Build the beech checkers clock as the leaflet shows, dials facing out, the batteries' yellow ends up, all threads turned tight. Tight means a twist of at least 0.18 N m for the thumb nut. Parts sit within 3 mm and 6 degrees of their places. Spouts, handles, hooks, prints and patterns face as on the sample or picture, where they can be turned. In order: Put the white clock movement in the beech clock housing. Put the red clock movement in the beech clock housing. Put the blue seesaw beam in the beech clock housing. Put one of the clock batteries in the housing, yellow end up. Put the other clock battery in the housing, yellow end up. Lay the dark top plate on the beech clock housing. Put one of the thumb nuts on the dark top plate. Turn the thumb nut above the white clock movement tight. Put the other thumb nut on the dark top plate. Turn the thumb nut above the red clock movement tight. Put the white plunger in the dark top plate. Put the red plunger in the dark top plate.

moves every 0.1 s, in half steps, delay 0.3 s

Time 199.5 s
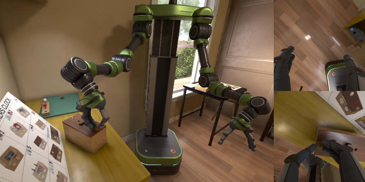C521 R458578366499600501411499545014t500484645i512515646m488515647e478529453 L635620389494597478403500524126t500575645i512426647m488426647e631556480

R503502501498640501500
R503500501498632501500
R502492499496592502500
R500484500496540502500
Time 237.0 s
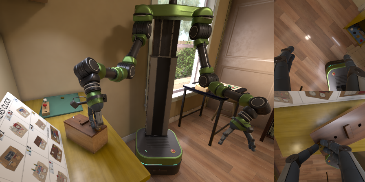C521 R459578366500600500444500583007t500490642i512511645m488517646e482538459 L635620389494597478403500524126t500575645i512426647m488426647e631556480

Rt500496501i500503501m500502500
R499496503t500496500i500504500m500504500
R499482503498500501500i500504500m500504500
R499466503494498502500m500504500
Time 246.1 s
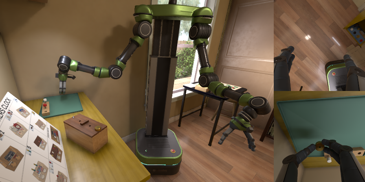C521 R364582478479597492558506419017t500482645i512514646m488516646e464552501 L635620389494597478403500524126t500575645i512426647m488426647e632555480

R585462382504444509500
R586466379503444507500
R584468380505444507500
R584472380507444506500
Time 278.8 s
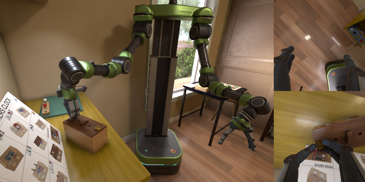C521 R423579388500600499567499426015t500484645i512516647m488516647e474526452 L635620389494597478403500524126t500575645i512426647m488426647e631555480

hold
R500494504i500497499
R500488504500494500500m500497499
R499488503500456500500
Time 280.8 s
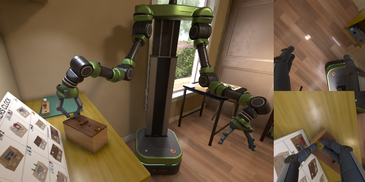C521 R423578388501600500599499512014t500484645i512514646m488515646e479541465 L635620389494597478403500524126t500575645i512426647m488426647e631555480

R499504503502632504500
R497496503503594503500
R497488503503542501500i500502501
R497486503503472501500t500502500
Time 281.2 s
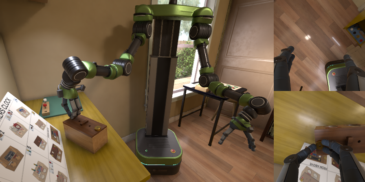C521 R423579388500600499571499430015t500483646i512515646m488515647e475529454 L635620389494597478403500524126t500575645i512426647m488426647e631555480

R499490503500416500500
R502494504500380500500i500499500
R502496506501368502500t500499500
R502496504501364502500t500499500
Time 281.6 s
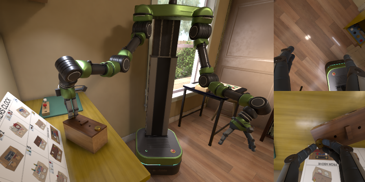C521 R422577387501600500578499437014t500485646i512516647m488515647e475529454 L635620389494597478403500524126t500575645i512426647m488426647e631556480

R501498502499364503500
R499498503499364503500
R499500503499372503500
R499506503499410503500
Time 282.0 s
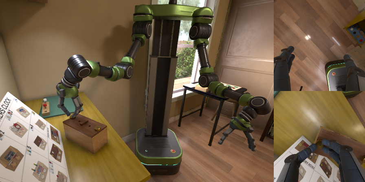C521 R423577388501600500599499514014t500484646i512515647m488514647e479541465 L635620389494597478403500524126t500575645i512426647m488426647e631556480

R499512503498462501500m500500499
R499512503500530500500
R500510504500586500500
R499506503500622500500
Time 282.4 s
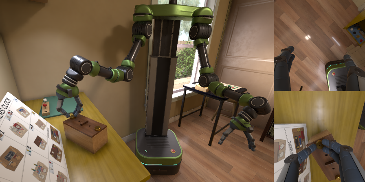C521 R423578388500600500576500565014t500484646i512515647m488515647e479546471 L635620389494597478403500524126t500575645i512426647m488426647e631555480

R499506503500636500500
R499504503501640502500
R499504503501640502500t500501500i500499499
R499504503501640502500
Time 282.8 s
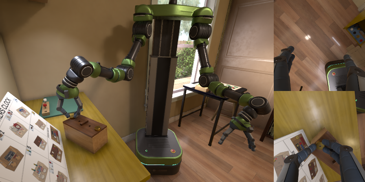C521 R423579388501600500600499502015t500484646i512515647m488516646e479541465 L635620389494597478403500524126t500575645i512426647m488426647e631555480

R500502504503634501500m500498500
R498494505503594503500
R498486505503542503500
R499488503503472501500m500498500
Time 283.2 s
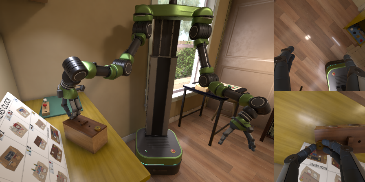C521 R423579388501600499571499430015t500483646i512515646m488516646e475529454 L635620389494597478403500524126t500575645i512426647m488426647e631555480

R499490503500418500500
R502494504500382500500i500499500m500500501
R500494506501368502500m500501500
R500496504502364504500
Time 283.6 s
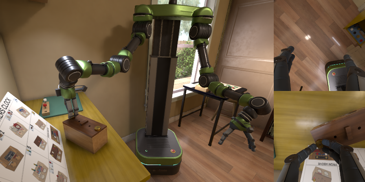C521 R423577387501600499583499445013t500484646i512515646m488514647e475529454 L635620389494597478403500524126t500575645i512426647m488426647e631556480

R499498503501364502500
R501498502499364503500
R501500502499372503500
R499506503499410503500i500501500
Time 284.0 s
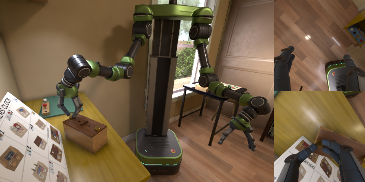C521 R423577388501600501599499514013t500484646i512514646m488515647e479541465 L635620389494597478403500524126t500575645i512426647m488426647e631556480

R499514503498462501500
R501512502499530498500
R502508504499586498500
R502506504500622500500m500499500
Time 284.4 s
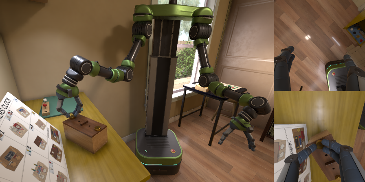C521 R423578388500600500575500566014t500484646i512515646m488515647e479546471 L635620389494597478403500524126t500575645i512426647m488426647e631555480

R500506504501636502500
R500504504501640502500
R498504505503640501500i500499501m500498500
R500502504503640501500i500500501
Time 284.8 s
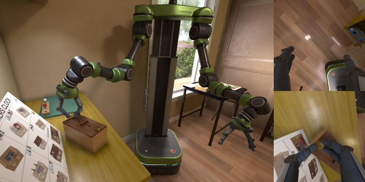C521 R423579387501600499599499512015t500484646i512515646m488516647e479541465 L635620389494597478403500524126t500575645i512426647m488426647e631555480

R499502503503632501500t500502499m500496499
R498502505503594503500m500495499
R498500505503550503500t500503499m500495499
Rt500504499m500494499
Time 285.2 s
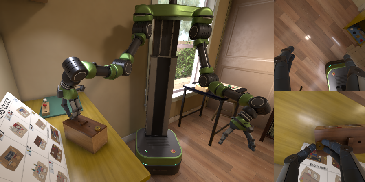C521 R423579388501600499577499436017t500482646i512515647m488517647e475529454 L635620389494597478403500524126t500575645i512426647m488426647e631555480

hold
Rm500493498
R497498503t500500499i500505501m500497498
R496490502501500502500t500497498i500508500m500500497
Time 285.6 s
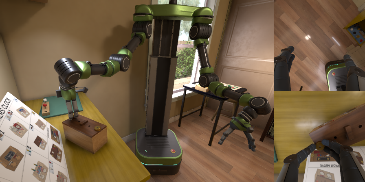C521 R423579388500600500562500421017t500482646i512515647m488518648e473524451 L635620389494597478403500524126t500575645i512426647m488426647e631556480

R496484500501492502500t500496498i500508500m500501497
R496482500500460500500t500496499i500505499m500501498
R498488501500426500500t500497501i500501500m500503501
R501494502500402500500i500499500m500503502
R502496504499394503500
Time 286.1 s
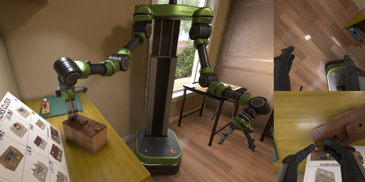C521 R422577387500600500567500426025t500479644i512523647m488518645e473525452 L635620389494597478403500524126t500575645i512426647m488426647e631556480

R502498504499390503500
R501498502501390502500m500501500
R501498502500390500500
R501498502500390500500
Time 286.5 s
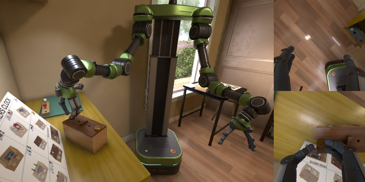C521 R422577387500600500598500479027t500477645i512522647m488521647e478536460 L635620389494597478403500524126t500575645i512426647m488426647e631556480

R501498502498390501500
R501498502498396501500
R501498502498428501500
R499498503
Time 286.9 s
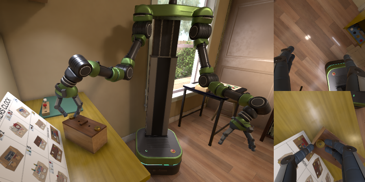C521 R422577387500600501593499537028t500477645i512522647m488522647e479543468 L635620389494597478403500524126t500575645i512426647m488426647e631556480

R499498503498488501500
hold
hold
hold
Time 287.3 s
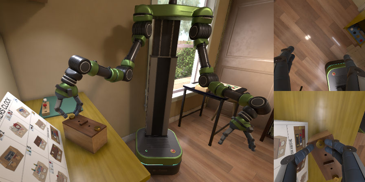C521 R422577387500600500571500570028t500477645i512522647m488522647e478545471 L635620389494597478403500524126t500575645i512426647m488426647e631555480

R501502502
R501506502
R501510502
R502510504
R502508504
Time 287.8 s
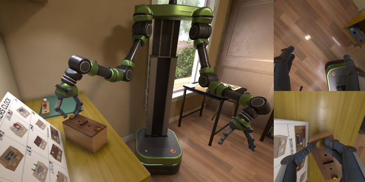C521 R422577387500600499571501571028t500477645i512522647m488522647e478545471 L635620389494597478403500524126t500575645i512426647m488426647e631555480

hold
hold
hold
Rt500504500i500495500m500496500
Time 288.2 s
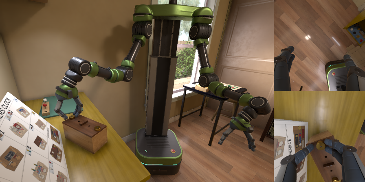C521 R422579387500600500571500571028t500477645i512522647m488522647e478546471 L635620389494597478403500524126t500575645i512426647m488426647e631555480

Rt500505500m500495500
Ri500494500m500495500
Rt500505500i500494500m500500499
Rt500505500i500499499m500501499
R500498500t500502500i500500499
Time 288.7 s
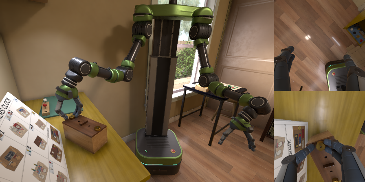C521 R422579387500600500571500571021t500481645i512518647m488520647e478546471 L635620389494597478403500524126t500575645i512426647m488426647e631555480

Rt500508496i500491496m500490497
Rt500517491i500482493m500481494
Rt500524487i500476490m500475491
Rm500477491
